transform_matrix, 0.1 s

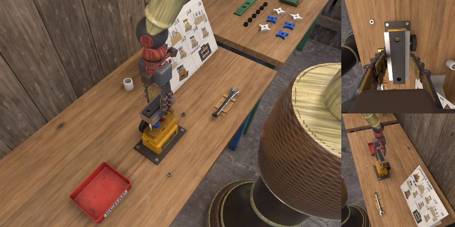R 559 -7 241, -1 0 -100, 94 -34 0, 55. Camera 354 503 902, 18 -58 -80, -96 -29 0
matrix: 0.338 0.941 -0.005 0.559 0.941 -0.338 0.000 -0.007 -0.002 -0.005 -1.000 0.241; gripper: 0.055

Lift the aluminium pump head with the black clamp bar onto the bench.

matrix: 0.338 0.941 -0.004 0.560 0.941 -0.338 0.000 -0.007 -0.001 -0.004 -1.000 0.244; gripper: 0.046
